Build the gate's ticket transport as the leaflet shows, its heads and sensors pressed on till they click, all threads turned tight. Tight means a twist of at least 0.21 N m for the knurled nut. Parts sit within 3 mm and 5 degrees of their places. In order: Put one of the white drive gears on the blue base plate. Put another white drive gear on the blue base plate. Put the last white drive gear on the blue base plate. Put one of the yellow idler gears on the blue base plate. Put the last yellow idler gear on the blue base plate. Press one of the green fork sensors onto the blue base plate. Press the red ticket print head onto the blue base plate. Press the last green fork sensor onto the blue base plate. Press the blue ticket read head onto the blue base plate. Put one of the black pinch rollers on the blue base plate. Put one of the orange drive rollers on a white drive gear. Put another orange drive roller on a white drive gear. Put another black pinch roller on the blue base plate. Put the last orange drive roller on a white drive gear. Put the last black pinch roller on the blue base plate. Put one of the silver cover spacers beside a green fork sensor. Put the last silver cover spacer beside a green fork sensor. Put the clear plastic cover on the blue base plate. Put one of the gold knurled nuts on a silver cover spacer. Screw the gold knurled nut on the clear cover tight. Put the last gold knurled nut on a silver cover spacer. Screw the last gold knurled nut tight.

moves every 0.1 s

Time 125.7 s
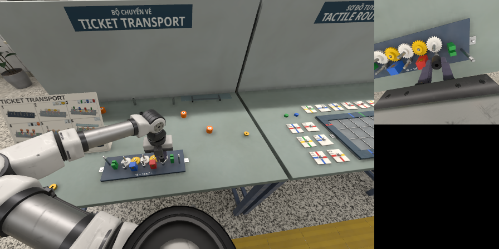C546 R477647339500600500599500512023e418562274

R500505500
R500505500
R500506500
R500506500
R500506500
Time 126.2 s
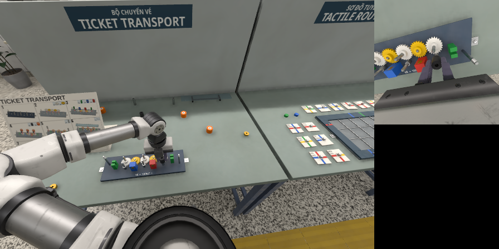C546 R477650339500600500599500512023e418563274

R500505500
R500505500
R500505500
R500504500
R500502500
hold
